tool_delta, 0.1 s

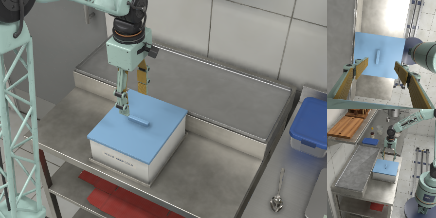R -95 955 1049, 0 100 1, -48 1 -88, 100. Base. Camera 1209, 0 69 72, 100 0 0

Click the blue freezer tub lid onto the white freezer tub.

R500503493498500500500 B500500500
